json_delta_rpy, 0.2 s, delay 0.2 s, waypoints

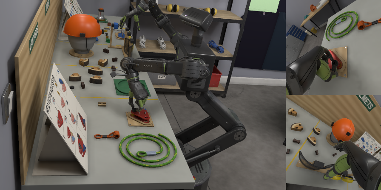R 395 -305 1080, 0 1 -100, 100 -9 0, 96, tips 15 -12 123, 21 106 124, 4 106 125, -13 107 122, -28 104 102. L 390 462 891, 0 -2 -100, 57 -82 1, 10, tips 17 -29 107, 18 -63 108, 6 -45 63, -10 -43 56, -22 -42 51. Base. Camera 570 1849 1659, -13 -89 -44, -99 9 12

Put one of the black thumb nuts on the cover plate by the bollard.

{"right": {"position": {"x": 0.6, "y": 0.3, "z": -0.2}, "rotation": {"roll": -0.4, "pitch": 0.0, "yaw": 0.2}, "thumb": {"thumb_x": -0.1, "thumb_y": 0.0, "thumb_z": 0.0}}, "left": {"position": {"x": 0.3, "y": 2.1, "z": -0.5}, "rotation": {"roll": 0.3, "pitch": -0.4, "yaw": -16.7}, "grip": 0.00, "thumb": {"thumb_x": 1.0, "thumb_y": -11.0, "thumb_z": -6.0}, "index": {"index_x": 2.0, "index_y": 13.0, "index_z": -6.0}, "middle": {"middle_x": 0.0, "middle_y": 0.0, "middle_z": 0.8}, "ring": {"ring_x": -0.1, "ring_y": -0.2, "ring_z": -0.3}, "little": {"little_x": 0.3, "little_y": 0.0, "little_z": 0.0}}, "base": {"forward": 0.2, "left": 0.3, "turn_left": 0.0}}
